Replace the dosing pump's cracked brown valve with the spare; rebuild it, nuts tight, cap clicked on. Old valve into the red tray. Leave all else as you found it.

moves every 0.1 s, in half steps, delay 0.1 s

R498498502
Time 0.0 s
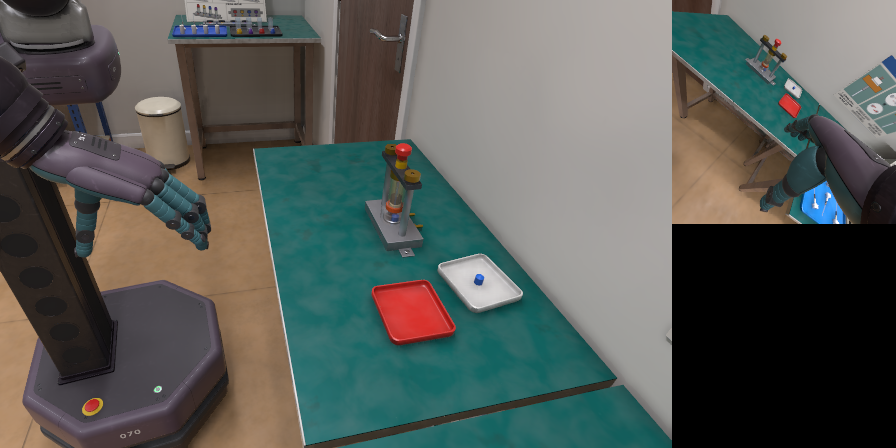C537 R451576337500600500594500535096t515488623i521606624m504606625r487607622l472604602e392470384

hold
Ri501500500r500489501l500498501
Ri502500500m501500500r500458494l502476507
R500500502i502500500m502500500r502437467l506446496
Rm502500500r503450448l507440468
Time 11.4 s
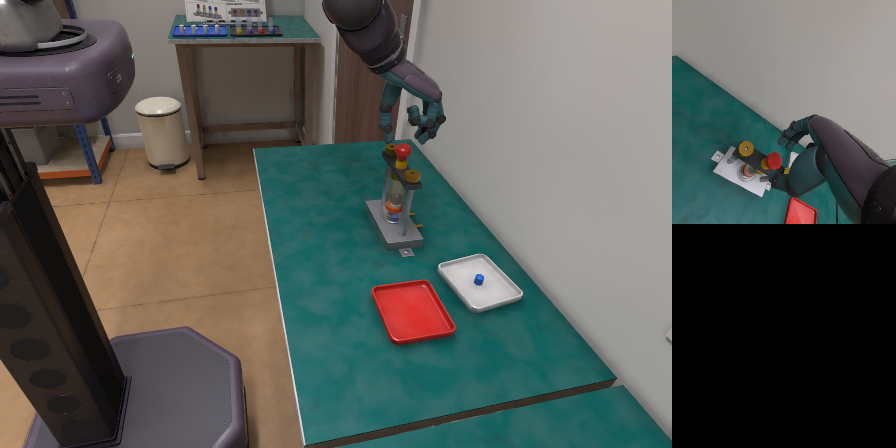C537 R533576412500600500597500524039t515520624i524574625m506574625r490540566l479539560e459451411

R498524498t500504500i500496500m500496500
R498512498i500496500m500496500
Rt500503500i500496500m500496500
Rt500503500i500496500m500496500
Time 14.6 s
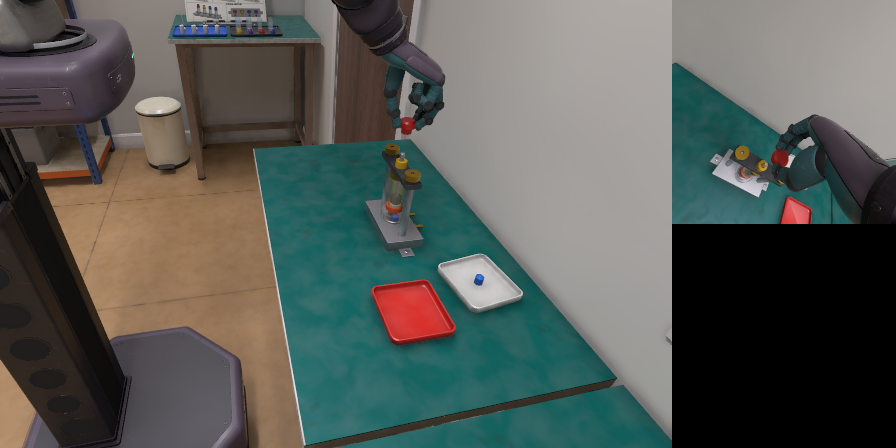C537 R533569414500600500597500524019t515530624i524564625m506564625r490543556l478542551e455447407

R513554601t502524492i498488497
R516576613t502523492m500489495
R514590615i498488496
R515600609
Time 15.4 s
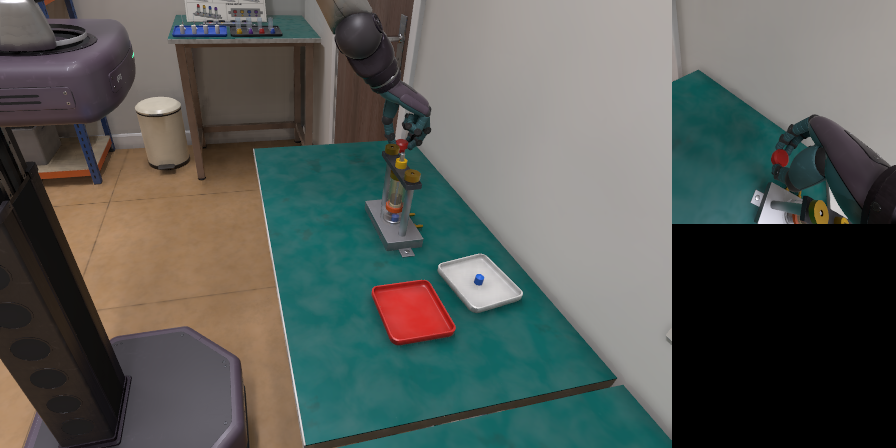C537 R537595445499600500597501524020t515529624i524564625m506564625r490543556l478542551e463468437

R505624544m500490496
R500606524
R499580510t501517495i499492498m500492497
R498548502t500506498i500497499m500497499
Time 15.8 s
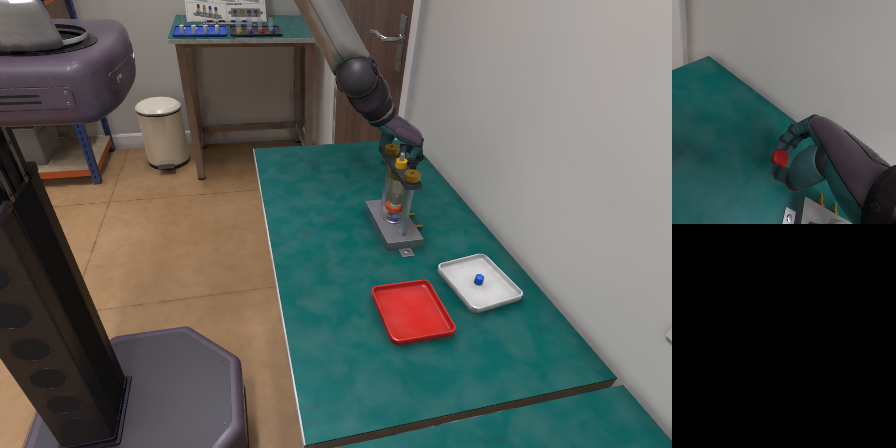C537 R538615452499600500597501524020t515529624i524564625m506564625r490543556l478542551e464490452

Rt500499500i500501500m500501500
Rt500497500i500503500m500503500
Rt500496500i500505500m500505500
R500500496t500490500i499511500m500511500r500498504l500499504
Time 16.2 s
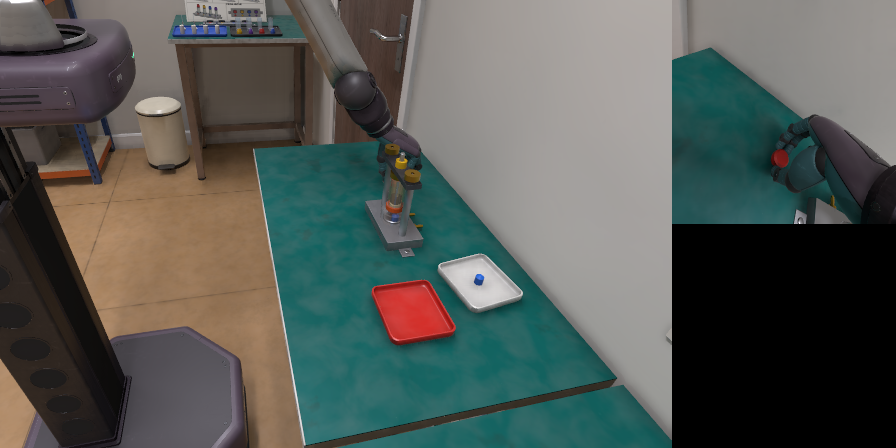C537 R538618452500600500597500524027t515526624i524567625m506567625r490543556l478542551e464494453

Rt500492500i499508500m500508500r500499504l500499503
Ri500505500r500498507l501498505
Rt500499500l500500503
Rr500500504l500501503
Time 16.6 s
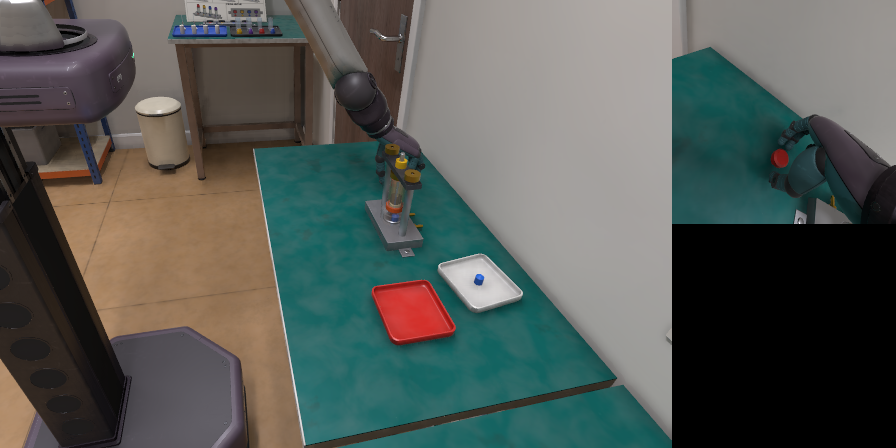C537 R538619452500600500597500524042t515518624i524575625m506575625r490540563l478540556e464494453

Rr500500502l500500502
Rr500500502
hold
Rr500500501l501500501
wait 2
R498476498l500499501
R498452496t500505500i500495500m500495500
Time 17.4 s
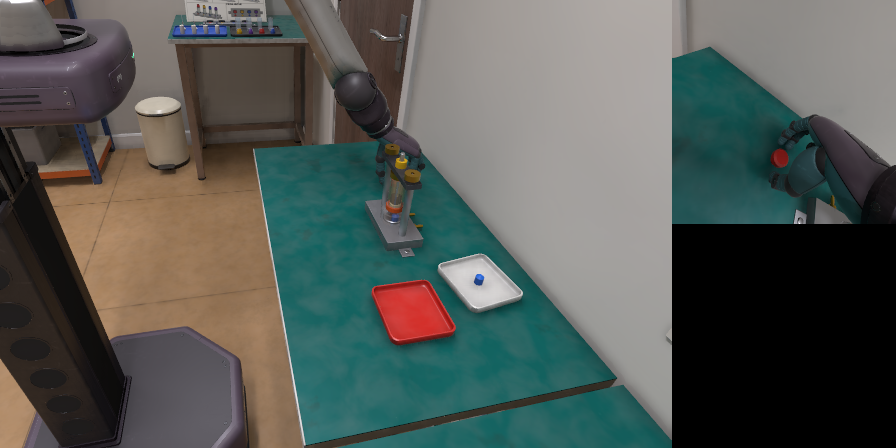C537 R538619452500600500597500524042t515518624i524575625m506575625r490541566l479540559e464494453

R494422484500506500500
R489404467500512500500t500502500i500499500m500499500
R485392451500516500500t501509499i499496500m500496499r500500499l500500499
R479386438500520500500t500504499i499497499m500497499r500499500l501500500
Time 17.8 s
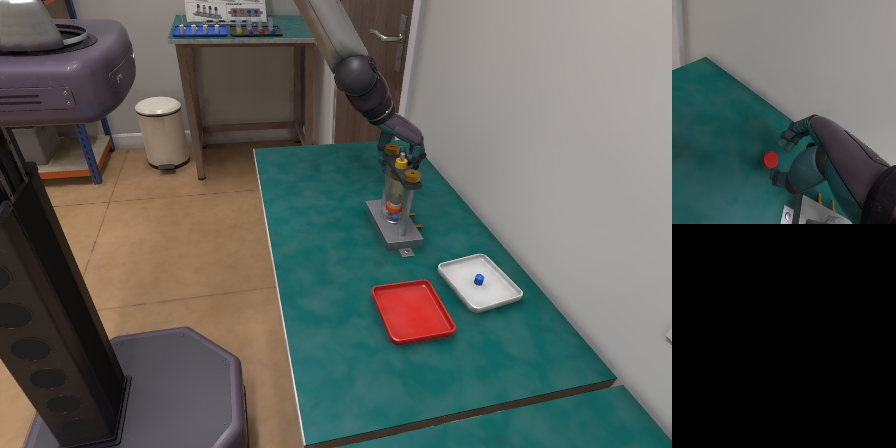C537 R538609451500600500598500521034t515522624i524571625m506571625r490541566l478539559e463485450

R476386428500520500500t501511497i499493498m500493498r500500498l501501498
R474388422500522500500t499496501i500501501m500501501r500500501l500500501
R471392415500522500500i501503501l500500501
R471404413500522502500
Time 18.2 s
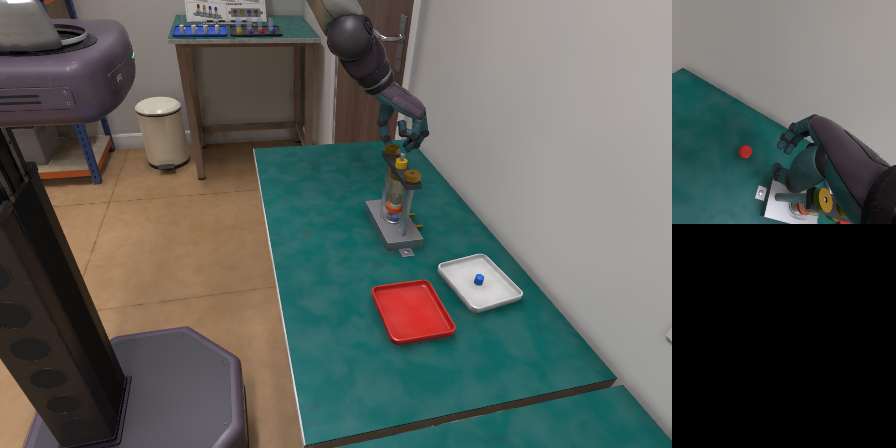C537 R535589439501600500600499509025t515528624i523568625m506568625r490540565l479539559e457464441

R471434417500518502500
R476470428500516502500e486472477
R483506450e499506510
R491528471500508500500e507528529
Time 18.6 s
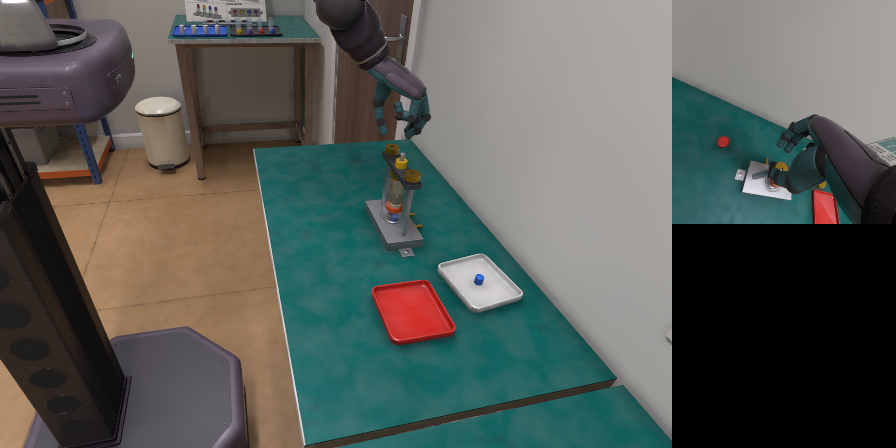C537 R531580427500600500600500499032t515523625i524570625m506570625r490540566l479539560e453456435

R495528486
hold
hold
hold
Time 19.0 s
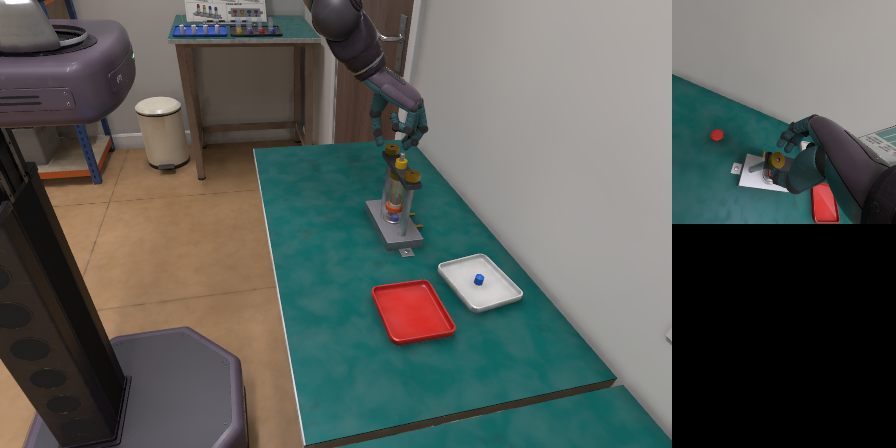C537 R530584424500600500600500496032t515523625i524570625m506570625r490540566l479539560e454460438

hold
R498510498t500507500i500495500m500495500
R498518496
R498520496500498500500t500506500i500495500m500494500
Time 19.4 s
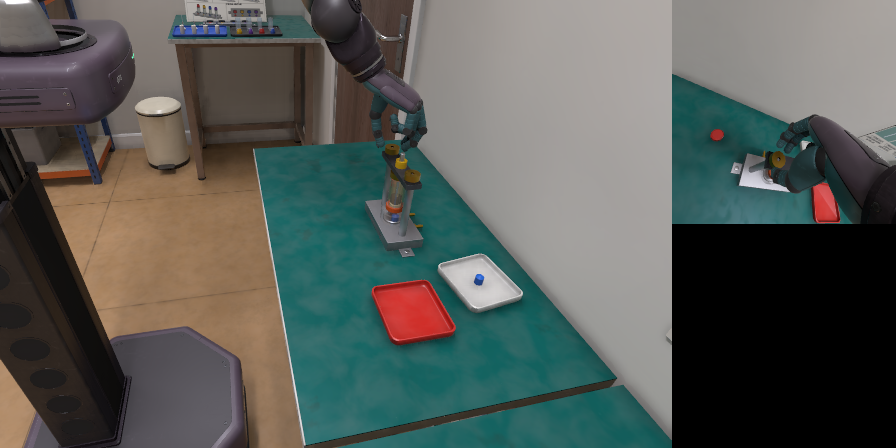C537 R530585424500600500600500496023t515528625i524567625m506566626r490540566l479539560e455461439

R500512496500496500500t500501500i500495500m500494500
R500504498500494500500i500495500m500499500
R498502498500494500500t501506499i499499500m500498499
R498502498500494500500t502516495i499496498m500494497r500500498l500500498
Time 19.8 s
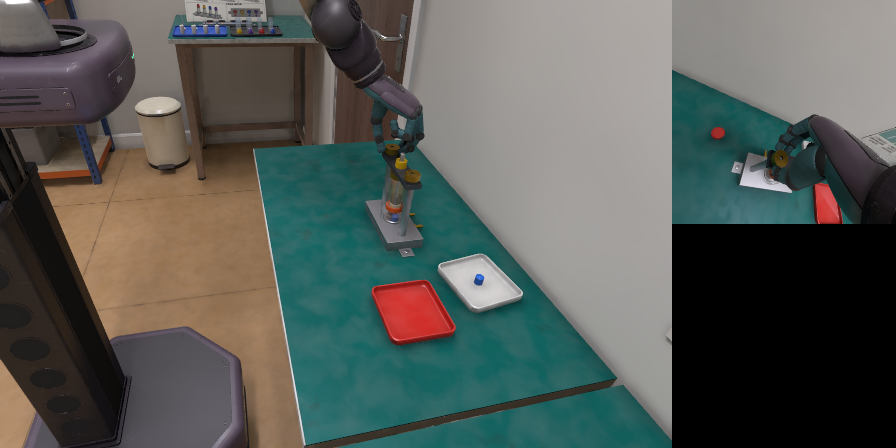C537 R530586424500600500600500498021t515527625i524563626m506564626r490540566l479539560e456462440

R498500498500486500500t502523493i498492497m499490496r500500497
R500500498500450500500t502523492i498490497m499489496r500500497l501500497e527494455
R502500498500406500500t502523492i498490497r500500497
R502500500500372500500m500490496r500500497l501501497e562504403
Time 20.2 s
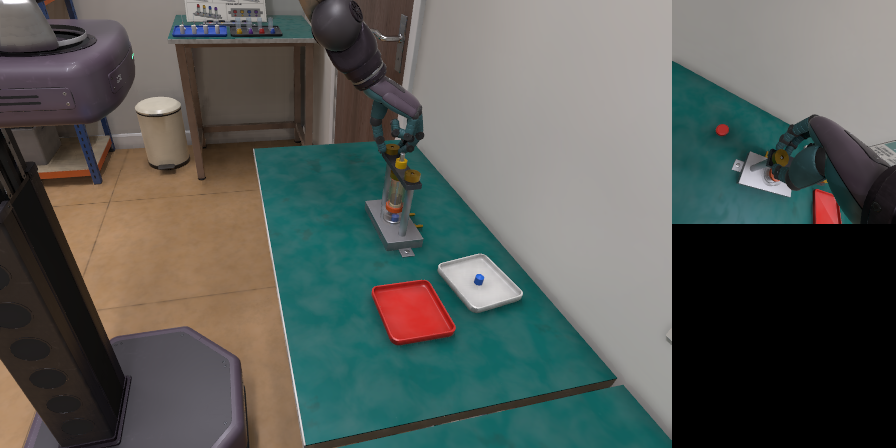C537 R530586424500600499598500520018t515530625i523563625m505563625r490540563l479539557e459461434

R500498500502354500500r500500497
R498498500502348500500i499491497r500500497l500500498
R498500498502346502500t500525491i499492497r500500497l500500498
R498500498502346502500
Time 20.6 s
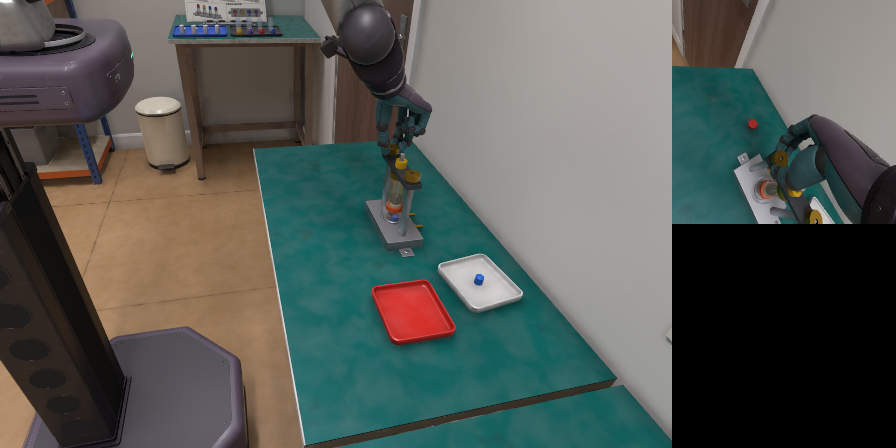C537 R530586424501600499555500583018t516528625i523562625m506561625r490540559l479540554e469465422

R498500496500346502500m500493497r500501498l500501498
R496500498500346502500
R496500498500346502500
R496500498500346502500t499524492r499501499l500501499
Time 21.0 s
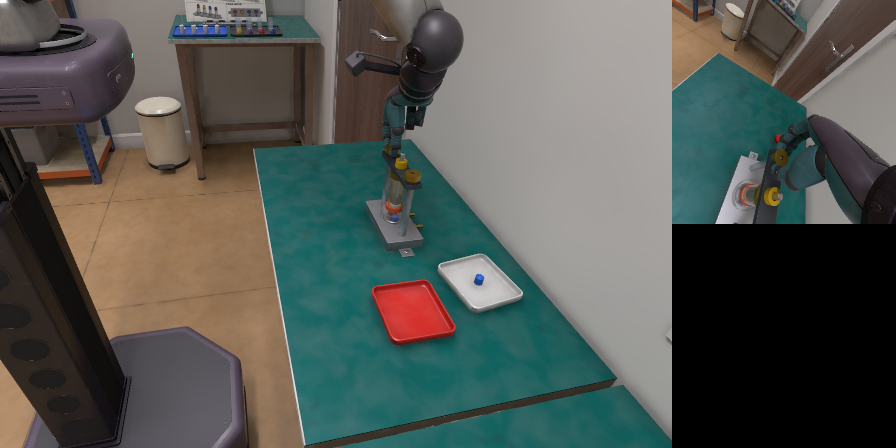C537 R530586424501600500476501597018t516529624i523563625m506562625r491541557l479541552e477477419

R498500498500346502500
R498500500500346502500
R498500500500346502500m500491496r500501499
R498500500500346500500
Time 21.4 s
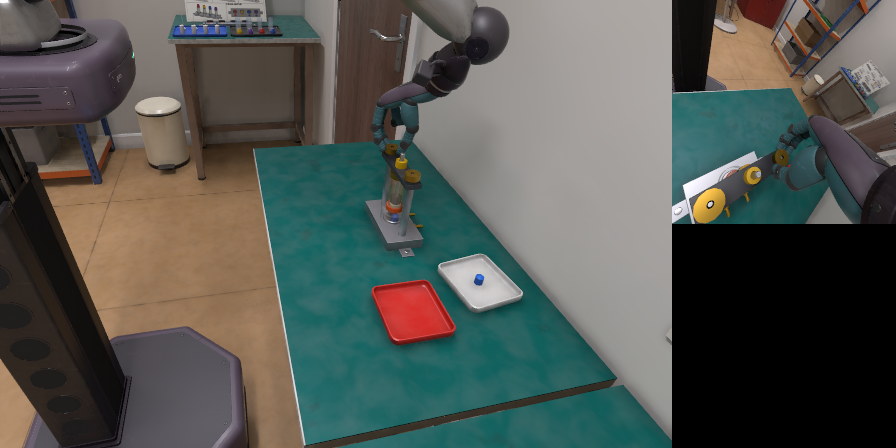C537 R530586424501600500412500548018t515530624i523563625m506563625r490542556l478542551e481490423

R496500500498346500500e478556595
R496502500498346500500e457552625
R496502502498344502500e429554652
R496502502498344502500e404550663
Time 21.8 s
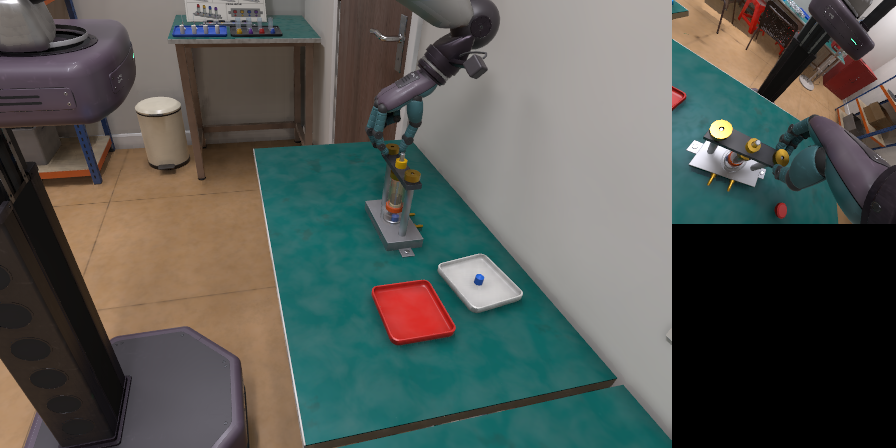C537 R530586424501600501405501468018t514530624i523563625m506563625r490542556l478542551e475497439

R496500500498344500500e383554667
R496500500498344500500e364550657
R498498500498344498500e359536635
R498498500496344498500e365516609
